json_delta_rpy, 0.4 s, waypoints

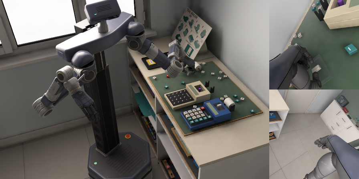R 276 -364 320, 1 0 -100, 100 1 1, 96, tips 15 -12 123, 21 106 124, 4 106 125, -13 107 122, -28 104 102. L 249 558 29, 0 0 -100, -96 -29 0, 14, tips 17 -27 106, 17 -68 108, 6 -44 74, -10 -40 66, -21 -40 59. Base. Camera 1314 -1035 1406, -56 55 -62, 73 68 -7

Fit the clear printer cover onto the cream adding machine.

{"right": {"position": {"x": -0.1, "y": 0.0, "z": 0.0}}, "left": {"position": {"x": 0.8, "y": 0.1, "z": -11.8}, "rotation": {"roll": 0.0, "pitch": 0.1, "yaw": 0.5}, "grip": 0.07, "thumb": {"thumb_x": 1.0, "thumb_y": -4.5, "thumb_z": 0.0}, "index": {"index_x": 0.9, "index_y": 6.7, "index_z": 0.1}, "middle": {"middle_x": 0.0, "middle_y": 0.0, "middle_z": 0.1}, "ring": {"ring_x": 0.0, "ring_y": 0.0, "ring_z": 0.1}, "little": {"little_x": 0.2, "little_y": 0.0, "little_z": 0.1}}, "base": {"forward": 0.0, "left": -0.1, "turn_left": 0.0}}
